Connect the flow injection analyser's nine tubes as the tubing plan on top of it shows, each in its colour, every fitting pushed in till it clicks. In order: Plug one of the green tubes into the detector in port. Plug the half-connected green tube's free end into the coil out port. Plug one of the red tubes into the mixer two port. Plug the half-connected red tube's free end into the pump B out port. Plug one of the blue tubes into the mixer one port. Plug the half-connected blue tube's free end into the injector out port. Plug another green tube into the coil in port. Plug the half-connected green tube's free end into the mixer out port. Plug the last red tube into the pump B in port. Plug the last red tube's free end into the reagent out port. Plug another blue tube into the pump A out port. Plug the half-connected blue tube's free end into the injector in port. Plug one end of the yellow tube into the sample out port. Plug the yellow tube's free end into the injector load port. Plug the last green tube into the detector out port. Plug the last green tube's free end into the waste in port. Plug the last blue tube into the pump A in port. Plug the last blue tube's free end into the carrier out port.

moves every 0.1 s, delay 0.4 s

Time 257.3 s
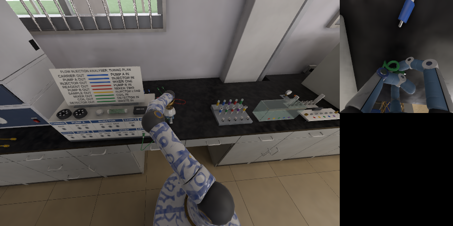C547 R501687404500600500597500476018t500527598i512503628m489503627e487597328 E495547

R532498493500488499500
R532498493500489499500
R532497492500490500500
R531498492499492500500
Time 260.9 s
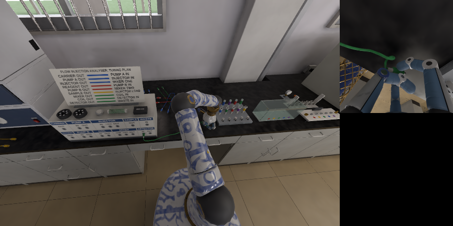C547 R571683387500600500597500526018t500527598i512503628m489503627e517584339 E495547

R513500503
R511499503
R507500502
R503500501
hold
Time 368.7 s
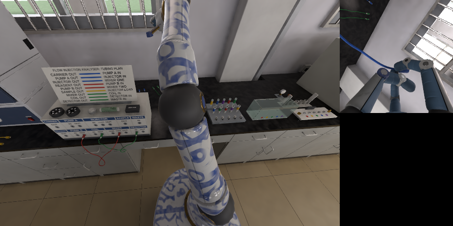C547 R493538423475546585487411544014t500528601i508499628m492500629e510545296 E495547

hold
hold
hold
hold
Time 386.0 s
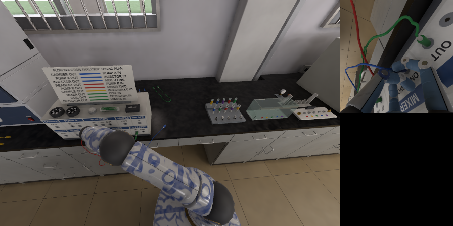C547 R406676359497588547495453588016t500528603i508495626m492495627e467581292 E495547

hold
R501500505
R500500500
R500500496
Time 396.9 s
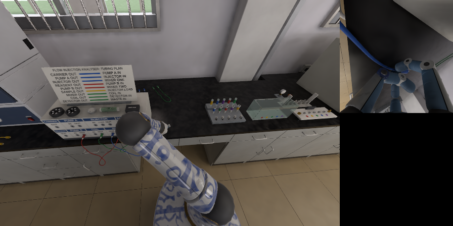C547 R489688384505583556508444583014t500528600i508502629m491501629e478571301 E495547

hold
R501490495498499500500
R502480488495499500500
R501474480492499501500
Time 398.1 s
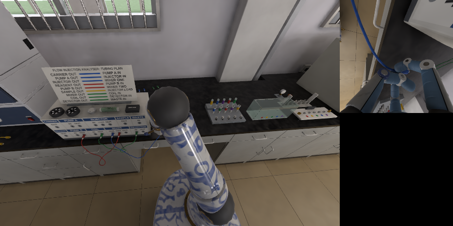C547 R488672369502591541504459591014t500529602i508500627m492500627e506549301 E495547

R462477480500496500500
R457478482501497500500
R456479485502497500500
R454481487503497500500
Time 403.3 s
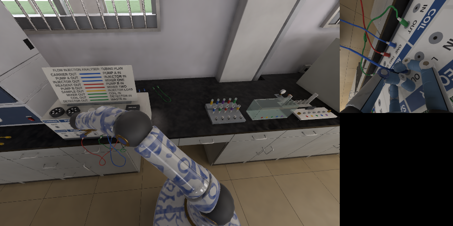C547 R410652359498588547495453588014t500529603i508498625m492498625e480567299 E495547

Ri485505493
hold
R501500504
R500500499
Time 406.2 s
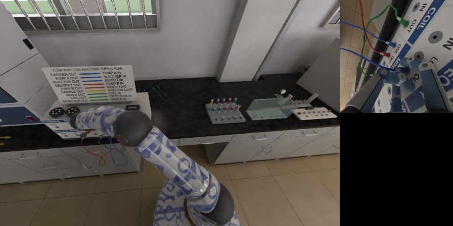C547 R410652359498588547495453588024t500528601i516509645m487507644e480567298 E495547

R501481492
R501479490
R501480490
R500487494
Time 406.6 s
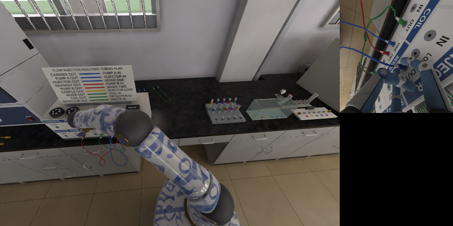C547 R410648358497588547495453588029t500529602i517510646m483510646e481566298 E495547

hold
R500499500
hold
R501498499
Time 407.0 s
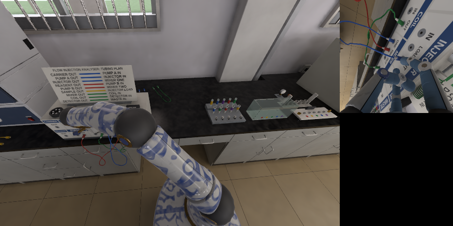C547 R410640354497588547495453588029t500529602i516509647m483510646e483561295 E495547

R502490497
R505481494
R518478493499498500500e522480497
R533481494498496500500
R547485496497494500500
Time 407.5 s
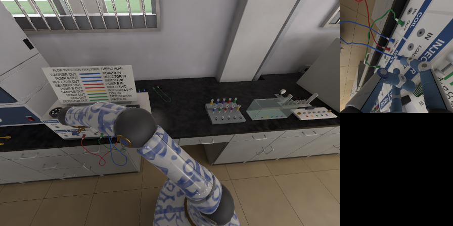C547 R410640354498588547495453588029t500529602i516509647m483510646e484561294 E495547

R554489497497493499500
R555491497496493499500
R552491498496494499500
R542493498497495499500
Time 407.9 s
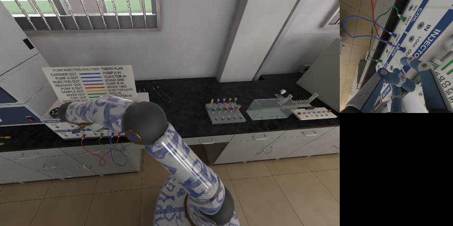C547 R418632351496589546492454588029t500529602i516509647m483510646e492553293 E495547

R532495498498497499500
R518498499
R506499500499500499500
hold
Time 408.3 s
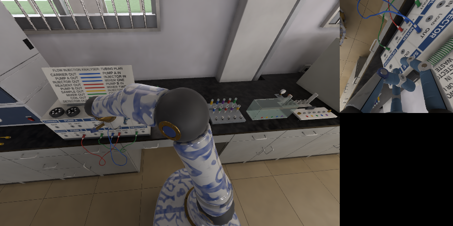C547 R440628350491590542483457589029t500529602i516509647m483510646e511541287 E495547

hold
hold
B500501500
B500504500
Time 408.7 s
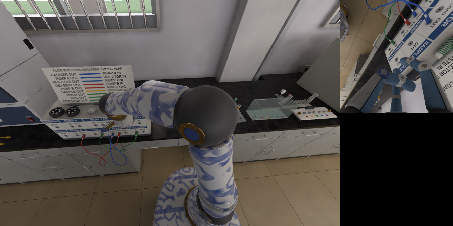C547 R448626349491591540480459589029t500529602i516509647m483510646e517538284 E495547

B500506500
B500509500
B500511500
B500514500
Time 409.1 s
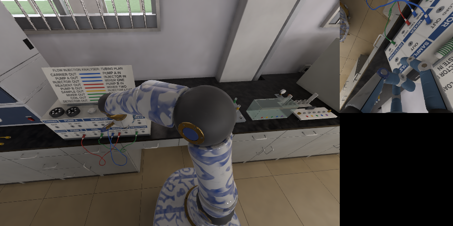C547 R448626349491591540480459589029t500529602i516509647m483510646e517538284 E495547

B499516500
B499519500
R500500500 B500522500
B500524500
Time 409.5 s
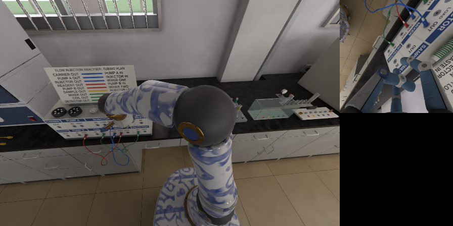C547 R448626349491591540480459589029t500529602i516509647m483510646e517538284 E495547

B500526500
B500528500
B500531500
B500533500
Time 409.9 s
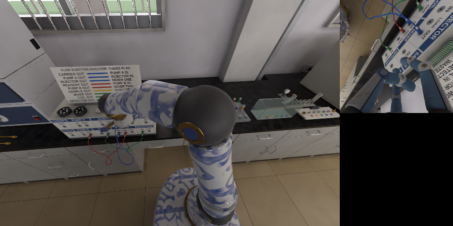C547 R448626349491591540480459589029t500529602i516509647m483510646e517538284 E495547

B500535500
B499537500
B499538500
B500540500
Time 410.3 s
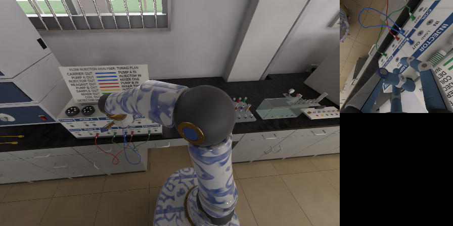C547 R448626349491591540480459589029t500529602i516509647m483510646e515538284 E495547

B500542500
B500543500
B499545501
B499546501
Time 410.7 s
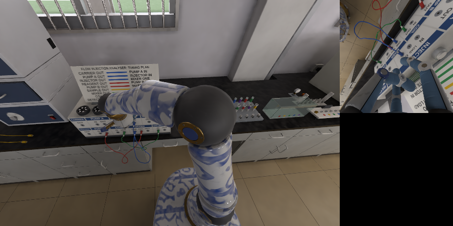C547 R448626349491591540480459589029t500529602i516509647m483510646e515538284 E495547

B500549500
B500549500
B500550500
B499550500
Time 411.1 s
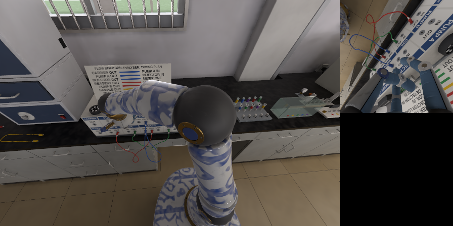C547 R448626349491591540480459589029t500529602i516509647m483510646e515538284 E495547

B499552500
B500552500
B500552500
B499553500
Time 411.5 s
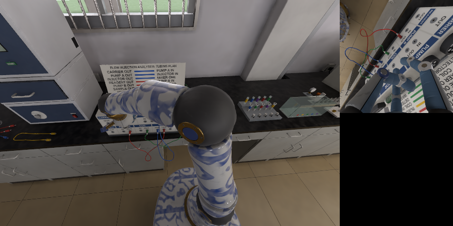C547 R448626349491591540480459589029t500529602i516509647m483510646e517538284 E495547

B499554500
B500554500
B500553500
B500553500
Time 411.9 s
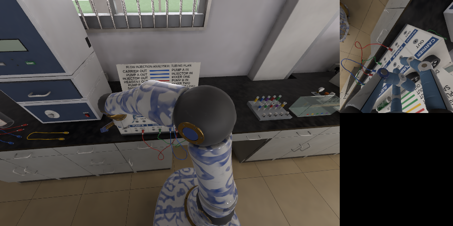C547 R448626349491591540480459589029t500529602i516509647m483510646e517538284 E495547

B499552500
B499553500
B500553500
B500552501
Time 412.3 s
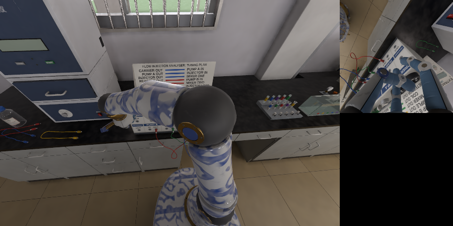C547 R448626349491591540480459589029t500529602i516509647m483510646e517538284 E495547

B499551500
B499550500
B500548500
B500548500
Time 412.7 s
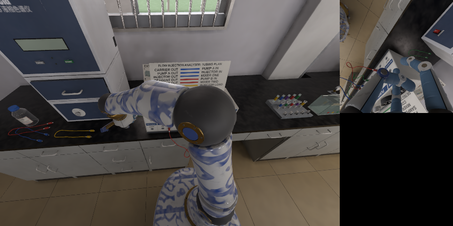C547 R448626349491591540480459589029t500529602i516509647m483510646e517538285 E495547

B500547500
B500545500
B499544500
B499543500
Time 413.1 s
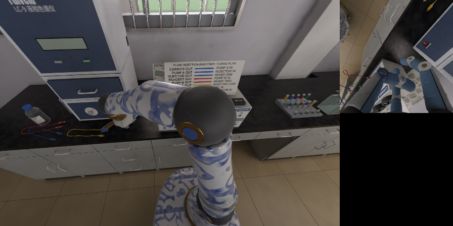C547 R448626349491591540480459589029t500529602i516509647m483510646e517538284 E495547

B500541500
B500539500
B500537500
B500535501
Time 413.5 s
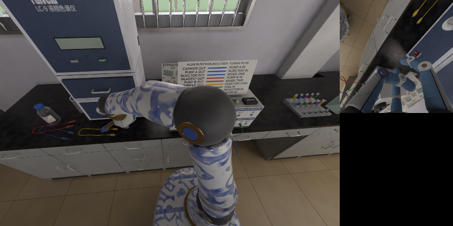C547 R448626349491591540480459589029t500529602i516509647m483510646e517538284 E495547

B500534501
B499531500
B499529500
B500527500
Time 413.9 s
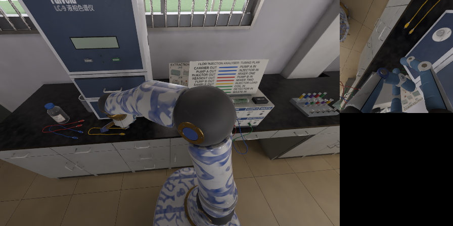C547 R448626349491591540480459589029t500529602i516509647m483510646e515538284 E495547

B500524500
B500522500
B500520500
B500518500
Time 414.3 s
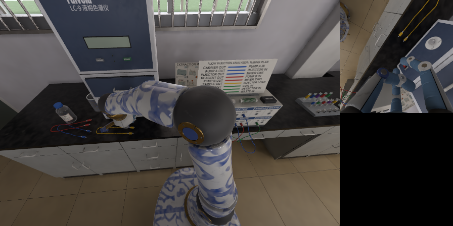C547 R448626349491591540480459589029t500529602i516509647m483510646e516538284 E495547

B500514500
B500512500
B500510500
B500507500
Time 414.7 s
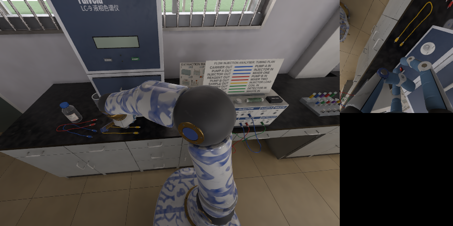C547 R448626349491591540480459589029t500529602i516509647m483510646e517538284 E495547

B500504500
hold
hold
hold
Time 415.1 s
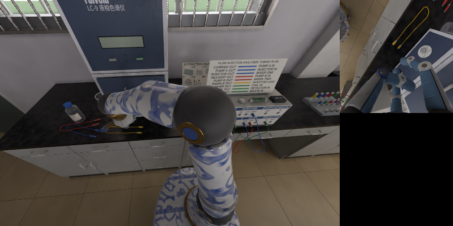C547 R448626349491591540480459589029t500529602i516509647m483510646e516538284 E495547

hold
R510504504
R522508509
R534512514499501500500
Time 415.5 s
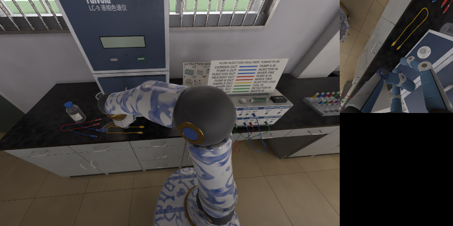C547 R448626349491591540480459589029t500529602i516509647m483510646e517538284 E495547

R541515517
R547517520
R549518521499501500500
R550518521
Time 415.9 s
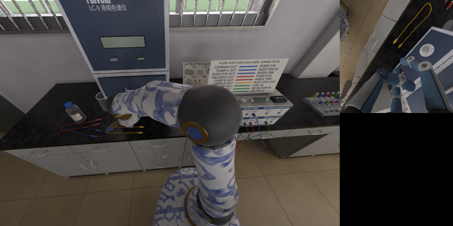C547 R454629352491591540480459589029t500529602i516509647m483510646e519538284 E495547

R551519522
R550518521499501500500
R550519521
R550518521
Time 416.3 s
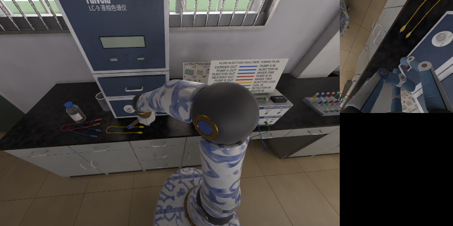C547 R474636361492592539481461590029t500529602i516509647m483510646e524537284 E495547

R550518521500501500500
R548519523
R544520526500501499500
R538520530
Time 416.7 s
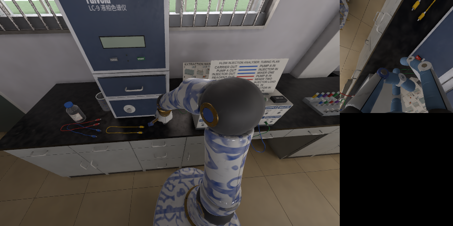C547 R496645370492592538482462590029t500529602i516509647m483510646e529537288 E495547

R531521533
R524522537500500500500
R519522541
R515523543
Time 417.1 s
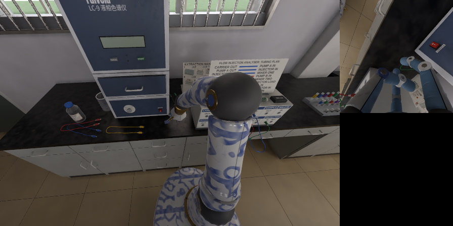C547 R516653381493593537483462591029t500529602i516509647m483510646e534540298 E495547

R512522543
R511520544
R509517543
R507513539
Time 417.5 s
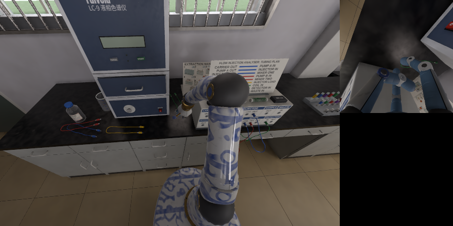C547 R525661395493593536483463591029t500529602i516509647m483510646e540549313 E495547

R504509535
R502506534
R501504534
R500503532
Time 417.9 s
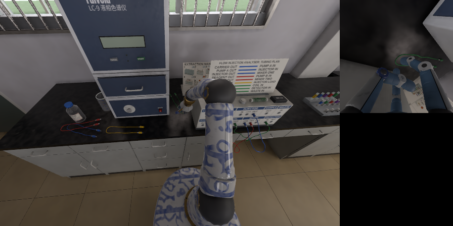C547 R530671416493593536483463591029t500529602i516509647m483510646e543562328 E495547

R500501527
R500500517
hold
hold
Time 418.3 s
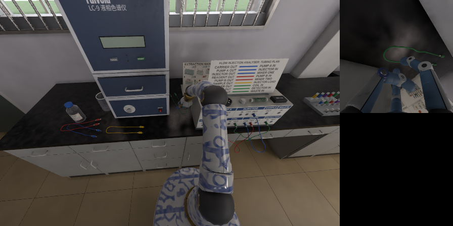C547 R532674430493593536483463591029t500529602i516509647m483510646e544573337 E495547

hold
Ri495497500m505497500
hold
hold
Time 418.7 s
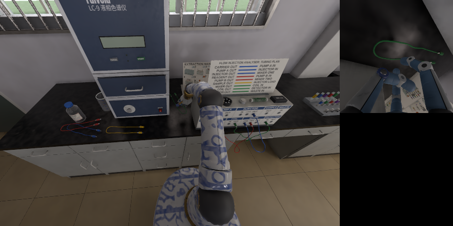C547 R532674436493593537483463591029t500529602i516509647m483510646e543580341 E495547

Rm502499500
hold
hold
hold
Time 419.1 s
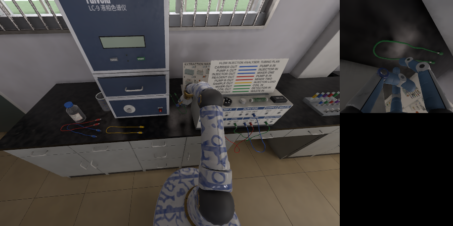C547 R532674436493593537483462591023t500529602i513507647m487507646e543580340 E495547

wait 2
R498507496
R496515492
R495520492
R496520494
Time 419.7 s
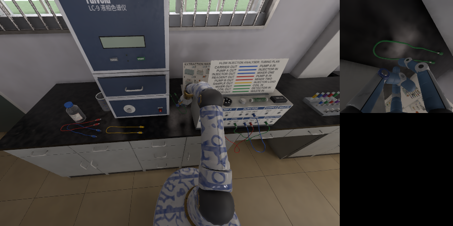C547 R532674436493593537483462591021t500529602i511507647m488507646e543580340 E495547

R498517497
R499513496499500500500
R498507489498500500500t500499499
R496502479496500499500
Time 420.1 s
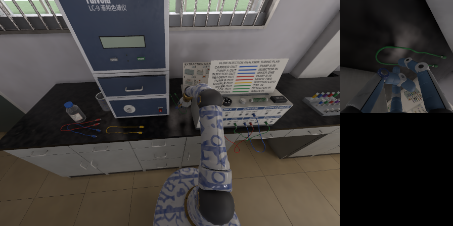C547 R531679434493593537483462591021t500529602i511507647m488507646e542581341 E495547

R493501470493500498500i502499500
R492501465491500498500i503497500m499497500
R492501464491500499500i505496500m499496500
R493501463491500499500t500500501i505496501m498495501
